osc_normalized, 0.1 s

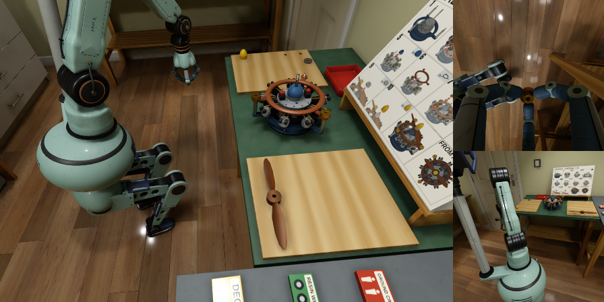R 360 119 697, -1 0 -100, 68 -73 -1, 20, tips 0 -18 131, 15 9 131, -15 9 131. Base. Camera 72 -860 1342, 28 61 -74, 89 -46 -4

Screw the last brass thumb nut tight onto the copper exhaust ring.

[0.001, -0.002, 0.067, 0.000, 0.000, 0.000, 0.93, 0.000, 0.000, 0.000, 0.000, 0.000, 0.000, 0.000, 0.000, 0.000, 0.000, 0.000, 0.000]
